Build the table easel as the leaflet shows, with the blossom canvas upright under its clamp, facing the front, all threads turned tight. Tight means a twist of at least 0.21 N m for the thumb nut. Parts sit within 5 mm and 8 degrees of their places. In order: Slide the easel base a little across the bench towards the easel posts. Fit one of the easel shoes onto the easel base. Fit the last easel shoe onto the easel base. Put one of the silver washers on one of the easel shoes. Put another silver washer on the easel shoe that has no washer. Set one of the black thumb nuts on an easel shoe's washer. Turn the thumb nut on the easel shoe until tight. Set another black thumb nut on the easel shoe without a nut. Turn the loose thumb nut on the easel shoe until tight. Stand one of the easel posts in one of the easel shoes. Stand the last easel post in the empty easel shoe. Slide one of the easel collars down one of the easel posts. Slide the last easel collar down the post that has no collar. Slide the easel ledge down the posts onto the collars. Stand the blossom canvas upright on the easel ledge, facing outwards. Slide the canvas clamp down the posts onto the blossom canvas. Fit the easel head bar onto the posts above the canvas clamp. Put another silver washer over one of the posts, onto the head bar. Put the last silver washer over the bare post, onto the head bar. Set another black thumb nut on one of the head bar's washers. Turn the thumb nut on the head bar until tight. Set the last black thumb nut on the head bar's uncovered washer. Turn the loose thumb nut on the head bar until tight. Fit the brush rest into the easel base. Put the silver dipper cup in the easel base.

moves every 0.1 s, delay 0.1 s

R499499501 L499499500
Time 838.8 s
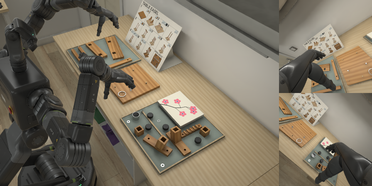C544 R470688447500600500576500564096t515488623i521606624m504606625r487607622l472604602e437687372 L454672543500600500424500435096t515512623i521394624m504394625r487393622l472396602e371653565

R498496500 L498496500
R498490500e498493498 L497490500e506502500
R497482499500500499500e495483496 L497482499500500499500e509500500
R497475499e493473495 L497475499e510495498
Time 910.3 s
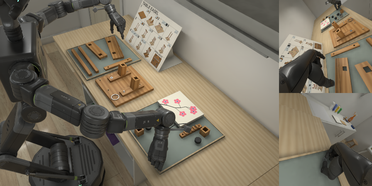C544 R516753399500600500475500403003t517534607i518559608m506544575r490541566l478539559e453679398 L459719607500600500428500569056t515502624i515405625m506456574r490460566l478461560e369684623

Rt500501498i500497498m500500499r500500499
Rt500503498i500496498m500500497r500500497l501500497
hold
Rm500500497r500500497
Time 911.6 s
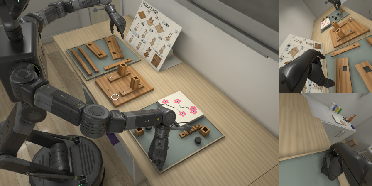C544 R517751399500600501476501403003t517533606i519558608m506544566r490541559l478541553e453678398 L460719607500600500428500569056t515502624i515405625m506456574r490460566l478461560e369684623

R496485508500498500500
R492486516500496500500t500502499i500497499m500500501
R489487524500494500500m500499502r500500501l500500501
R484489535500492500500m500499503
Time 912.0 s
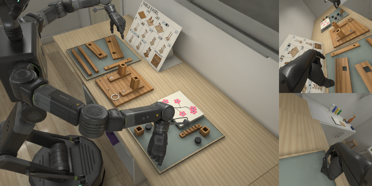C544 R516746402500600501478501402003t518533606i518558608m506545564r490542558l478541553e452675396 L459719607500600500428500569056t515502624i515405625m506456574r490460566l478461560e368684623

R479489547500488500500r500500502l501499502e501492501
R476490555500485500500e503492505
R474492557500482500500e504493507
R474493558500479500500e505496509
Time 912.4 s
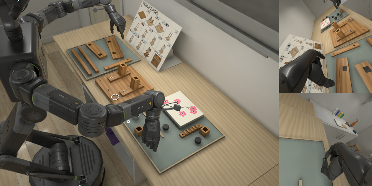C544 R509742418501600500492500400003t517533606i518558608m506544567r490542560l479540554e452673396 L459719607500600500428500569056t515502624i515405625m506456574r490460566l478461560e369684623

R474494557501476500500t500503499e507497512
R474495557501474500500i501496498r500500499l500501499e508497515
R475496556501473500500t500502499i500497499e509497518
R475496556500472500500
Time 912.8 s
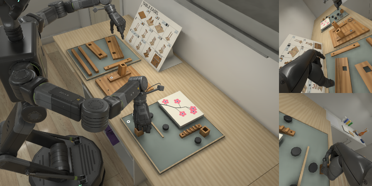C544 R499741440501600501522500403003t517533607i518558608m506544567r490542560l479540554e454671400 L459719607500600500428500569056t515502624i515405625m506456574r490460566l478461560e369684623

R475497556500471500500r500500501l501499501
R475497556500471500500m500500501
R475498556501472500500e510498530
R474498557501474500500e510498533
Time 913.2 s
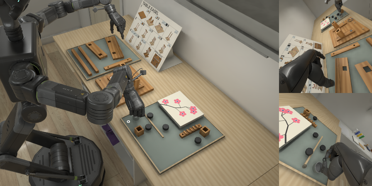C544 R491739461501600500556500417003t517533607i518558608m506544567r490541560l479540555e458671408 L459719607500600500428500569056t515502624i515405625m506456574r490460566l478461560e369684623

R474499558501477500500e510498539
R474501557501480500500e509502542
R474502557501482500500e507503546
R477502552501486500500e504504546
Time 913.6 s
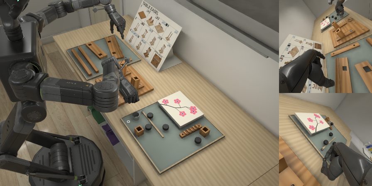C544 R481739484501600501579500439003t517533607i518558608m506544568r490541561l479540555e462670423 L459719607500600500428500569056t515502624i515405625m506456574r490460566l478461560e369684623

R480504545500489500500
R485506533500492500500
R489508521501494500500
R494506511
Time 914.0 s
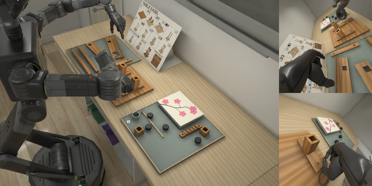C544 R474741502501600501588500452003t517533607i518558608m506544568r490541561l479540555e463672438 L459719608500600500428500569056t515502624i515405625m506456574r490460566l478461560e369684623

hold
hold
hold
hold
hold
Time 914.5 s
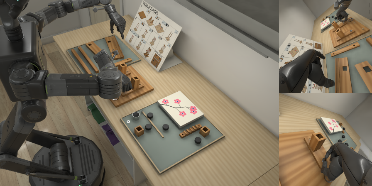C544 R472743505500600502589501455003t517533607i518558608m506544568r490541561l479540555e463674441 L459719607500600500428500569056t515502624i515405625m506456574r490460566l478461560e369684623

hold
R500499498
hold
hold
R499499498
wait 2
R499501499499500500500
R499504498498500500500
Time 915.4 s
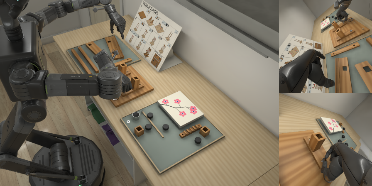C544 R472743505500600502589501455003t517533607i518558608m506544568r490541561l479540555e463674440 L459719607500600500428500569056t515502624i515405625m506456574r490460566l478461560e369684623

R499505498
R499505498499500500500
R499505499
R499505499
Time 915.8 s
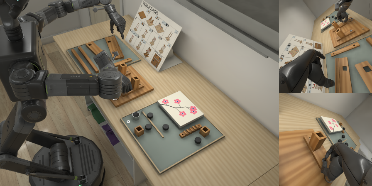C544 R472745504500600500589500455003t517533607i518558608m506544568r490541561l479540555e463675441 L459719607500600500428500569056t515502624i515405625m506456574r490460566l478461560e369684623

R499505499
R499504498
R499503498
R500501499
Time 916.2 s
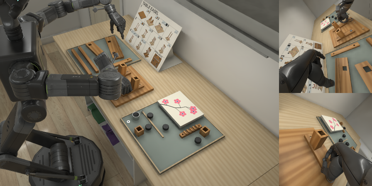C544 R472747504500600500589500455003t517533607i518558608m506544568r490541561l479540555e463676442 L459719607500600500428500569056t515502624i515405625m506456574r490460566l478461560e369684623

hold
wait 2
Rt500501499i500498499
Rt500501500i500499500
Rt500499500i500501500
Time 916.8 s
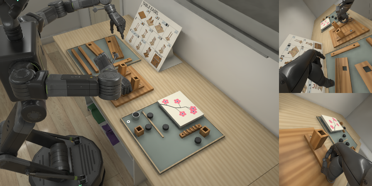C544 R472747504500600500589500455003t517533606i518558608m506544568r490541561l479540555e463676442 L459719607500600500428500569056t515502624i515405625m506456574r490460566l478461560e369684623

Rt500498500i500502500
Rt500497500i500503500
Rt500497500i499504500
Rt500493501i499510500m500500502r500500502l500500502
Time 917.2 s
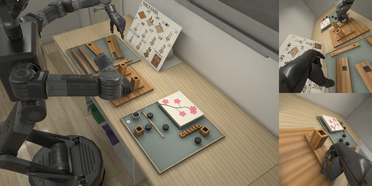C544 R472747504500600500589500455005t517531606i518559608m506544568r490541561l479540555e463676442 L459719607500600500428500569056t515502624i515405625m506456574r490460566l478461560e369684623

Ri499510500m500500504
Rt500496500i499508500m500500505r500500502
Rt500498499i499505500r500500502l500500502
Rt500500499i500501500m500500503r500499504l500499503
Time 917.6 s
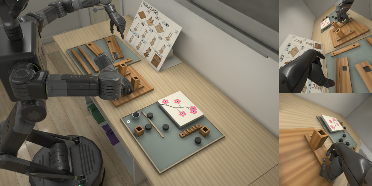C544 R472747504500600500589500455017t517525607i517570607m506543573r490541563l479540557e463676442 L459719607500600500428500569056t515502624i515405625m506456574r490460566l478461560e369684623

Rt500502500i500499500m500500501r500499503
Rt500505499i501495499m500500498r500500499l501500499
Rm500500497r500500497
Rm500500497r500500497l501501497
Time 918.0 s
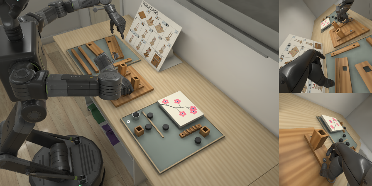C544 R472748504500600500589500455013t517528606i517568607m506544573r490541565l479539558e463676442 L459719607500600500428500569056t515502624i515405625m506456574r490460566l478461560e369684623

R499498499t500497501i500500501m500500502r500499502l500500502
R499493499t500498501i500500501l500500502
R499486499t500497501i500501501r500500502
R500482498r500500501l500500501e501487499
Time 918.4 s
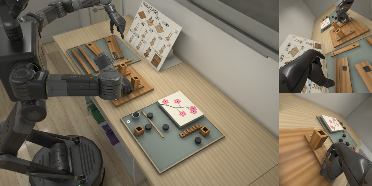C544 R472746504500600500589500455013t517527606i518567607m506543574r490540566l479539559e463676442 L459719607500600500428500569056t515502624i515405625m506456574r490460566l478461560e369684623

R500482498
R499488499
R499494499
hold
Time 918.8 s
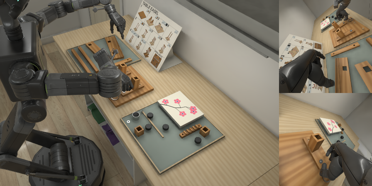C544 R472741504500600500589500455014t517526606i518567607m506544574r490540566l479539560e463672441 L459719607500600500428500569056t515502624i515405625m506456574r490460566l478461560e369684623

hold
Rt500500501i499501502
Rt501495507i498508510
Rt501484516i497521517
Rt499473516i498528513
Rt497470509i500527505
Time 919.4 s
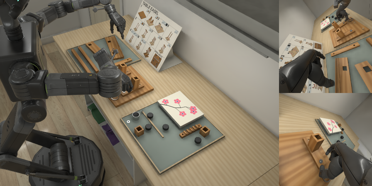C544 R472741504500600500589500455033t518516619i515584623m506544574r490540566l479539560e463672441 L459719607500600500428500569056t515502624i515405625m506456574r490460566l478461560e369684623

Rt499479501
Rt499489498
Rt499495499i500502500
hold
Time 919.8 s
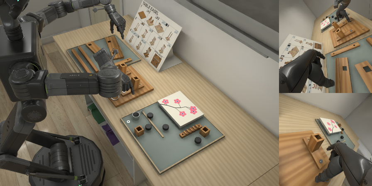C544 R472741504500600500589500455070t516489623i515605624m506544574r490540566l479539560e463672441 L459719607500600500428500569056t515502624i515405625m506456574r490460566l478461560e369684623

hold
R506498491500497500500t500510501i500496501
R514496482500494500500t500514501i500491501
R525493469500489500500t500514501i500488500
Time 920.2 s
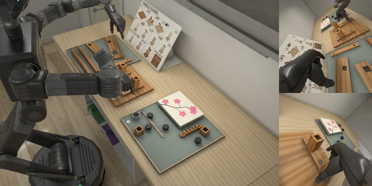C544 R473741503500600500590500456065t515492624i515600625m506544574r490540566l479539560e463672440 L459719608500600500428500569056t515502624i515405625m506456574r490460566l478461560e369684623

R532490462500484500500i500493499
R535489459500479500500i500496498e492482441
R533489461500476501500i500494499
R531489463500474500500t500502498i500489500
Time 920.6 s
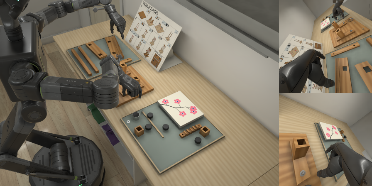C544 R485738489500600500597500477047t515505625i515589625m506544574r490540566l479539560e462667422 L460719607500600500428500569056t515502624i515405625m506456574r490460566l478461560e369684623

R531489463500474500500t500508499i500487500
R533490461500475500500t500512500i500495500
R534492459501477500500t500512500i500495500e476494453
R531495463501482500500t500503500i500496500r500500499l500500499e480497465
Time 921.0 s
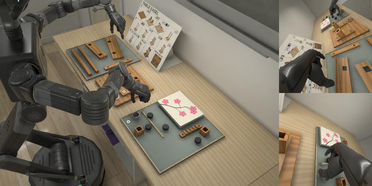C544 R497734475499600499599501510032t515513624i515577625m506544574r490540566l479539560e455664401 L459719607500600500428500569056t515502624i515405625m506456574r490460566l478461560e369684623

R525499470501487499500i500498500r500501500l501500500e485499476
R516504480500492499500t500502500
R510507488500495499500t500504500i500496500r500500499
R503506494t500502500i499500500r500499500
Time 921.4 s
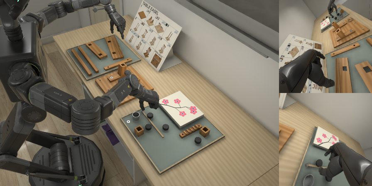C544 R506735465500600500596500526028t515517624i515575625m506544574r490541566l479539560e448663390 L460719607500600500428500569056t515502624i515405625m506456574r490460566l478461560e369684623

Rt500502500i500498500
R499499499500500500500t500501500i500502500r500500501
hold
hold
R499506500
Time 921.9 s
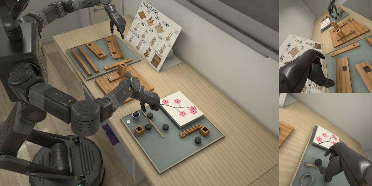C544 R507736464500600499596500528025t515519624i515574625m506544574r490540566l479539560e448664390 L459719607500600500428500569056t515502624i515405625m506456574r490460566l478461560e369684623

R499514500
R499520500
R499521500
R499519499
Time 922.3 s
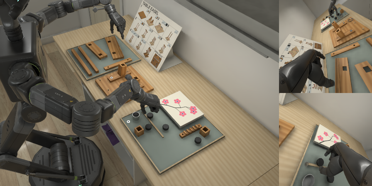C544 R507740464500600499596500528025t515519624i515575625m506544574r490540566l479539560e449666391 L459719607500600500428500569056t515502624i515405625m506456574r490460566l478461560e369684623

R499516499
R499509499
hold
hold
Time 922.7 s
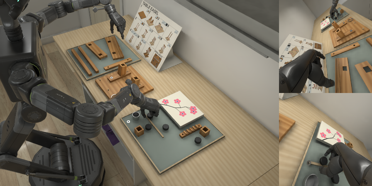C544 R507747464500600499596500528025t515519624i515575625m506544574r490540566l479539560e449669392 L459719607500600500428500569056t515502624i515405625m506456574r490460566l478461560e369684623

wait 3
R499499500
hold
hold
Rt500505500i500494500
Rt500511500i500489500
Rt500504500i500496500r500500499
